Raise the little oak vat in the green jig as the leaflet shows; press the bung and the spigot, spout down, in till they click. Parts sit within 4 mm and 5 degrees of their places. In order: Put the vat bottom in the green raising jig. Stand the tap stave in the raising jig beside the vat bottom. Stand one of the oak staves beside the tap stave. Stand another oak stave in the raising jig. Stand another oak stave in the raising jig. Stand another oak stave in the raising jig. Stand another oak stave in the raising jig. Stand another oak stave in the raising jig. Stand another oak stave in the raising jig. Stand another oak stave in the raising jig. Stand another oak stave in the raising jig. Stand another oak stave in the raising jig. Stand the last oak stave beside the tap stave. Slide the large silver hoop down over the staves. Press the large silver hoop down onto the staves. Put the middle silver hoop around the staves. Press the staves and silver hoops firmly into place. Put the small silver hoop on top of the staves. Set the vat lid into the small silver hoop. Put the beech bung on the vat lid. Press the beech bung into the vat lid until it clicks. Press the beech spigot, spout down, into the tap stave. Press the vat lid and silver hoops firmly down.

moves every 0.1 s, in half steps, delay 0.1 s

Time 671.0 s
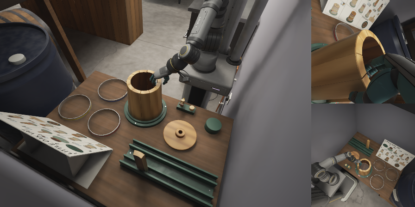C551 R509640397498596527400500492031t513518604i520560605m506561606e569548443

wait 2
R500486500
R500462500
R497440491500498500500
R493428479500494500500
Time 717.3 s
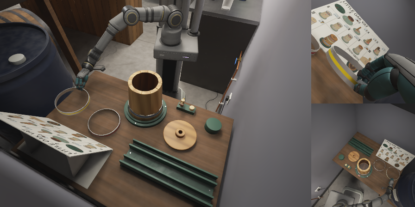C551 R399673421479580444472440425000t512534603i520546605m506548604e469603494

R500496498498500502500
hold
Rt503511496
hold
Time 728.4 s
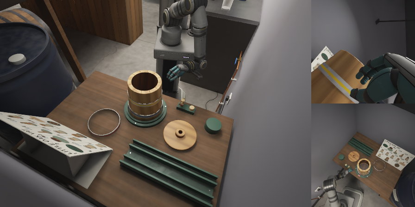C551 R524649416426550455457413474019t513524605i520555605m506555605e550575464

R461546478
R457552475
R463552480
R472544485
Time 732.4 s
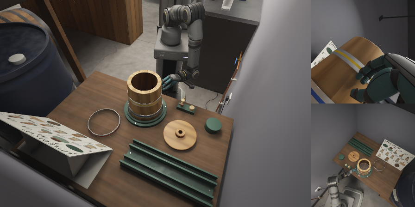C551 R514662410426550455458413474019t513524605i520554606m506555606e548585457

R490492496
R494490497
R494488497
R494488497
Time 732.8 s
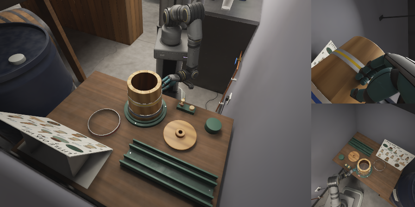C551 R513661410426550454457413474017t513524605i520554606m506552605e548585457

R494488499m500504501
R494488499i500502500
R494488497i500503500m499505501
R494486497i500504500
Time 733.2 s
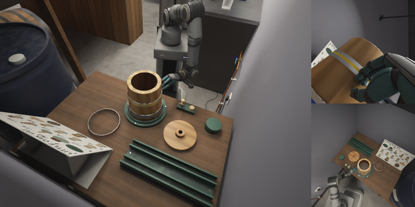C551 R513660410426550455457414474015t513524605i520552605m505551604e547584458

R496486499i501505500m500507502
R501490504m500507503
R507496507i501505501
R513500510m501506502
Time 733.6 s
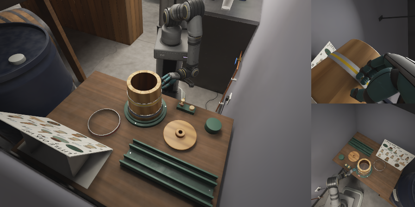C551 R513658410426550454458413474020t513524605i520556605m505556606e547582459

R518498511i500499501
R528484517m500498499
R537468522i500497500m500496499
R540456527m500496499
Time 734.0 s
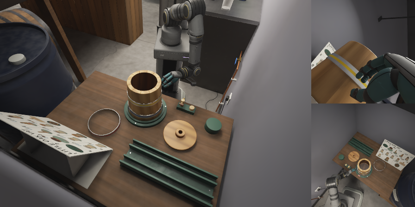C551 R517657412426550454457413474021t513524605i520556606m505558606e548581460

R538454526
R528466517
hold
hold
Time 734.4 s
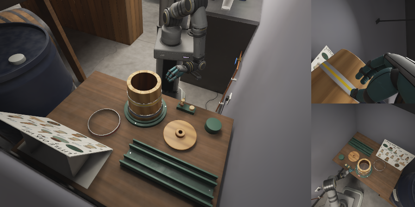C551 R523650416426550454457413474019t513524605i520555606m506555606e550575464

hold
hold
R479516491
R461534480
R450548472
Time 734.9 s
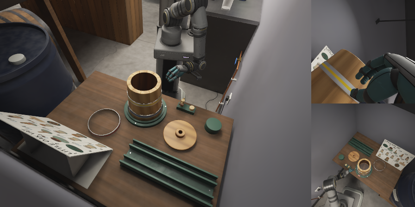C551 R522651415426550455458413474019t513524605i520555606m506555606e550575464

R452552472
R463546480
R472536485
R480522489
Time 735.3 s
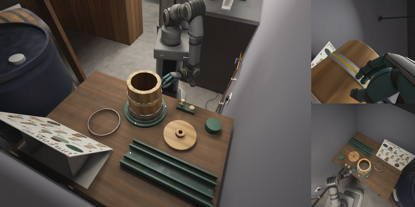C551 R515659411426550455458413474019t513524605i520555606m506555606e548582459

R483510491
R487500494
R491494494
R492490497
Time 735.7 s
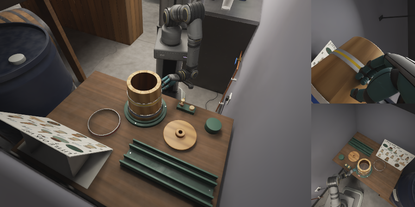C551 R513661410426550454458413474017t513524605i520554605m505553605e548585458

R492488497m500503501
R492486497i500502500m500505501
R494486497m500506502
R494486497i500505501m500508503
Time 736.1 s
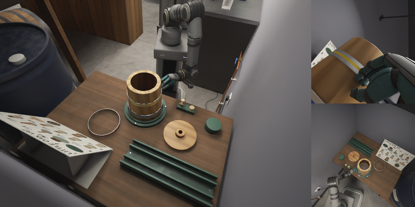C551 R512659410426550454458413474015t513524605i520551604m505550604e547583458

R494486497
R494484497i500506502m501509503
R494484499i500507502m501509503
R502488502i500507501m501510502
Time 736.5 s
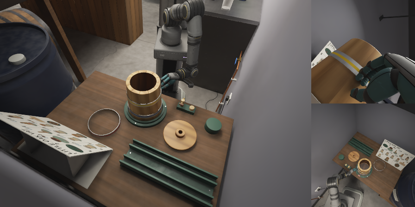C551 R512658409427550455457414473016t513524605i519552605m505551605e547582459

R509492508m501510502
R517494511i501506501
R516494513
R526484516i501498500
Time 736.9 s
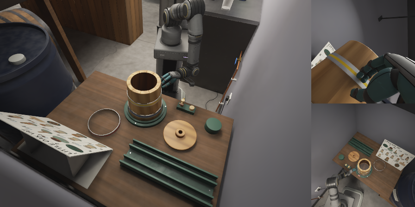C551 R514657410426550454457413474023t513524605i520559606m506560606e547581460

R535468522i500496499m500496499
R541456525m499494499
R537454524m499494499
R526468516i500499500
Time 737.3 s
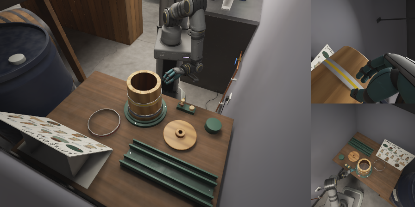C551 R520652414426550454457413474020t513524605i520555605m506557606e549577463

hold
R502494502
hold
hold
hold
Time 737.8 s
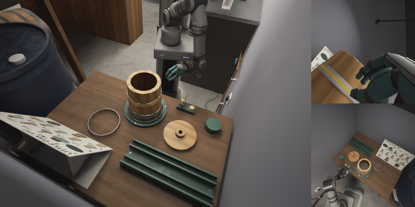C551 R522648416426550455457413474019t513524605i520555605m505555606e550574465

R482520489
R465540480e487534470
R455556475
R457556475
R467546481
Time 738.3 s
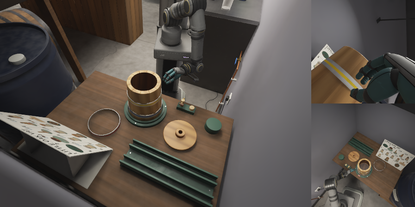C551 R518654413426550455457413474019t513524605i520555605m505555606e548578462

R474534486
R480520489
R481510491
R487500494
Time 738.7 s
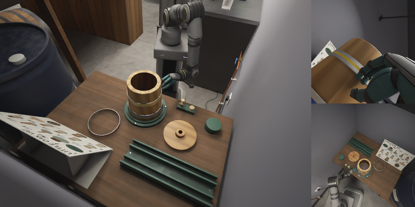C551 R513660410426550455458413474019t513524605i520555605m505554605e547584458

R491494494
R492490497
R492488497m501504501
R492488497
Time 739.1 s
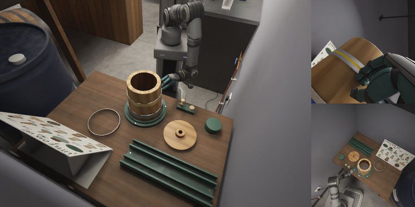C551 R512660410426550454458413474016t513524605i520553605m505551604e547584458

R492486497i500503501m501507502
R494486497i500505501m501508503
R494484497m501509503
R494486497i501506501m501509503
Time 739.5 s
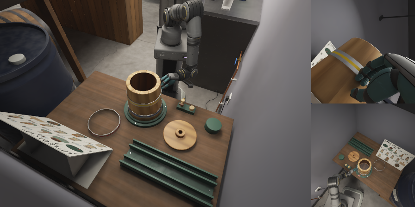C551 R512658409426550455457413474015t513524605i519551605m505551604e546582458

R494484497i501507502m501510503
R502488502
R509492508i501507501m500510502
R517494511m500510502
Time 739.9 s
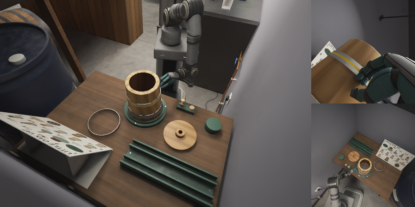C551 R512657409427550455457414473017t513524605i520554605m506553605e546581459

R520494513
R528484517i500498500m500501501
R535468522i500496500m500494499
R540456527m500493498
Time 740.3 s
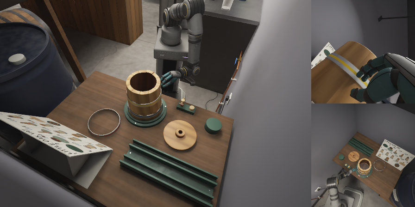C551 R515656411426550454457413474024t513524605i520559606m506562607e547580460

R539456524
R525468518
hold
R504494503
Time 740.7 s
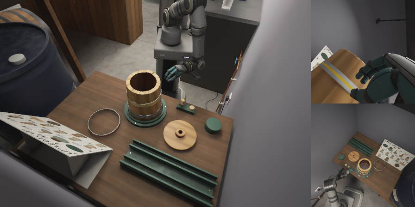C551 R521649415426550454457413474019t513524605i520555606m506556605e549574465

hold
hold
hold
R498470500505500493500
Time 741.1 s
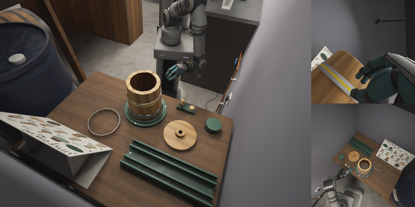C551 R522648416426550455457413474019t513524605i520555606m506555605e549574465

R496440497508500485500
R496408499512502478500
R494390499514502474500
R492380497517502472500
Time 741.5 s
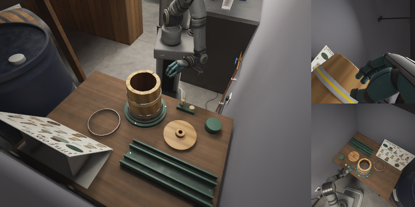C551 R522641415430557457452418471019t513524605i520555606m506555605e545565472

R489378494519500473500
R476386486516500476500
R461396476511500480500
R449406466509500483500
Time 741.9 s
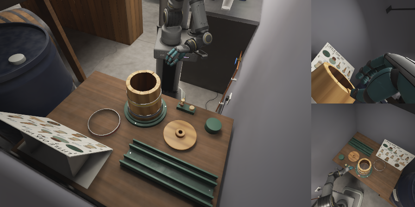C551 R521622415439571464439429463019t513524605i520555606m506555605e537552493

R442414460508500485500
R443422463508500487500
R450434468506500491500
R467456479503500494500
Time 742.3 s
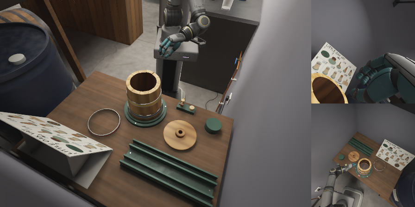C551 R512607409446578468433437460019t513524605i520555606m506555605e534549503

hold
hold
hold
hold
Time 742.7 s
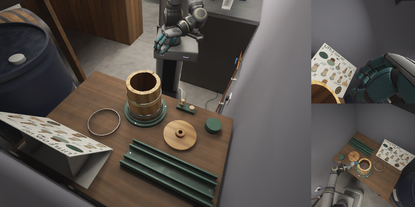C551 R508602407448580469432440459019t513524605i520555606m506555605e533549504

R498500500
R494496497498500502500
R489490494493500505500
R483480489488498510500
R476470484481496515500
R473460479474494520500
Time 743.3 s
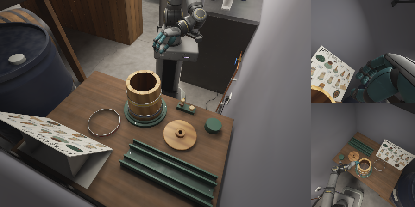C551 R507599405446576465434436461019t513524605i520555606m506555605e533549504

R469450477470492524500
R472442473465488527500
R476434470461484530500
R485430467456476534500
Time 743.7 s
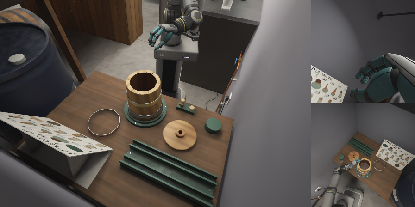C551 R502590401438561451445421471019t513524605i520555606m506555605e532549504

R495428465454468533500
R510430465454460533500
R526436466456450534500
R544446468460440532500
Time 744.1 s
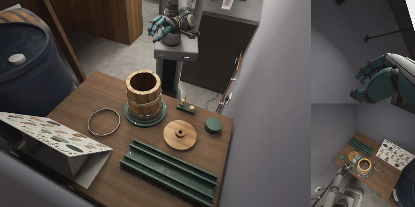C551 R502576394442530424469406487019t513524605i520555606m506555605e531549503

R559462473467430529500
R578482478476422526500
R606516482490414527500
R633556489503408529500
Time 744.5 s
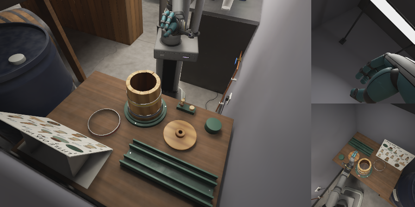C551 R513571390470510405486401494019t513524605i520555606m506555605e530549502

R634578497514408529500
R583564499514416527500
R506532501515430523500
R441510505517446523500
